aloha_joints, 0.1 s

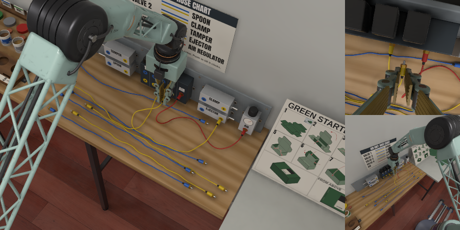R joints 10 41 92 1 47 -9, 853 -134 943, 0 2 -100, -3 -100 -2, 11. Torso joints 86. Base. Camera 33 -484 2098, 54 20 -82, 42 -91 5
[0.167, 0.721, 1.609, 0.024, 0.814, -0.155, 0.06, 0.086, 0.000, 0.000, 0.000]

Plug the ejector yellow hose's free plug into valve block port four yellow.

[0.161, 0.764, 1.572, -0.001, 0.808, -0.068, 0.00, 0.086, 0.000, 0.000, 0.000]
